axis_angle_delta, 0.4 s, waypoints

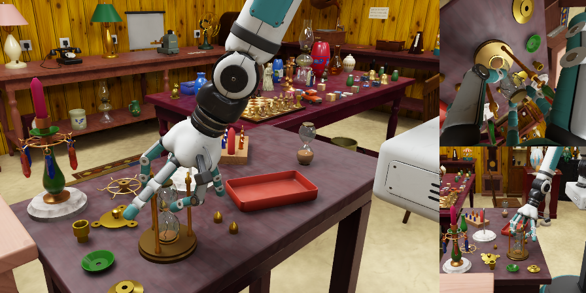R 478 328 115, 39 31 -87, 90 7 43, 46, tips 0 -31 147, 113 -36 129, 18 25 147, -18 25 147, -113 -36 129. Camera -24 628 433, 71 -60 -37, -65 -76 0

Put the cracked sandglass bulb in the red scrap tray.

position: 0.0 0.0 0.0; gripper: 3.0; thumb: 0.0 0.7 -0.3; index: -0.6 0.2 0.5; middle: -0.3 -0.4 -0.3; ring: 0.3 -0.6 -0.3; little: 0.6 0.2 0.5
